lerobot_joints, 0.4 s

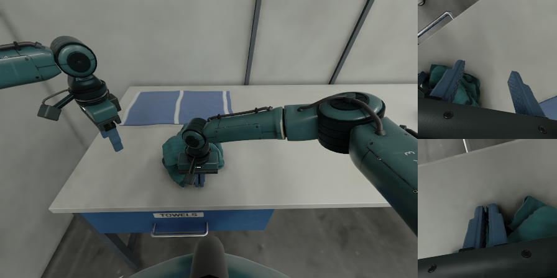R joints 87 4 -111 77 92 -69 71, 457 31 834, -1 1 -100, -3 100 1, 6. L joints 107 52 -104 101 98 -88 4, 467 256 1014, 1 3 -100, 69 72 3, 61. Torso joints 401. Base. Head 0 42. Camera 113 0 1336, 74 0 -67, 0 -100 0
{"right_j1.pos": 86.6, "right_j2.pos": 4.0, "right_j3.pos": -110.9, "right_j4.pos": 76.8, "right_j5.pos": 92.3, "right_j6.pos": -68.6, "right_j7.pos": 71.2, "right_grip.pos": 6, "left_j1.pos": 106.6, "left_j2.pos": 51.7, "left_j3.pos": -103.6, "left_j4.pos": 101.1, "left_j5.pos": 98.5, "left_j6.pos": -88.4, "left_j7.pos": 4.2, "left_grip.pos": 55, "t1.pos": 401.0, "forward.pos": 0.0, "left.pos": 0.0, "turn_left.pos": 0.0, "pan.pos": 0.1, "tilt.pos": 42.1}

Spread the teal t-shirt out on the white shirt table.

{"right_j1.pos": 87.3, "right_j2.pos": 4.6, "right_j3.pos": -110.5, "right_j4.pos": 78.0, "right_j5.pos": 92.5, "right_j6.pos": -69.1, "right_j7.pos": 71.6, "right_grip.pos": 4, "left_j1.pos": 106.6, "left_j2.pos": 51.7, "left_j3.pos": -103.6, "left_j4.pos": 101.1, "left_j5.pos": 98.5, "left_j6.pos": -88.4, "left_j7.pos": 4.2, "left_grip.pos": 55, "t1.pos": 401.0, "forward.pos": 0.0, "left.pos": 0.0, "turn_left.pos": 0.0, "pan.pos": 0.1, "tilt.pos": 42.1}
